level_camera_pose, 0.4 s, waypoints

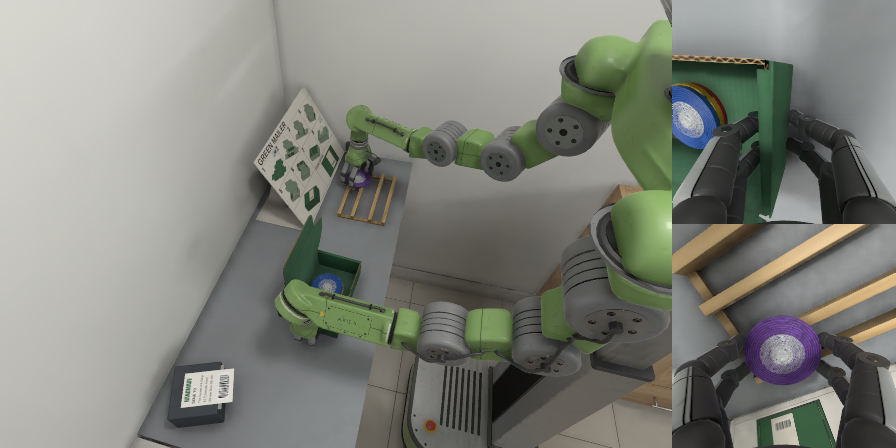R 69 986 1046, 0 100 0, -66 0 -75, 78, tips 18 -49 147, 18 45 147, -18 45 147, -18 -48 146. L -73 999 475, 7 97 23, -29 24 -93, 5, tips 18 10 146, 18 -11 146, -18 -11 147, -18 8 145. Base. Camera 1016, -1 77 64, 100 1 0
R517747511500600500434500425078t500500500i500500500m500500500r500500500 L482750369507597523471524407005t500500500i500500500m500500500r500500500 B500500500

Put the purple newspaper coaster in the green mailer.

R517741511500600500434500425063t500508500i500480498m500480498r500524498 L482750369507597523471524407000t500490496i500518491m500521491r500478488
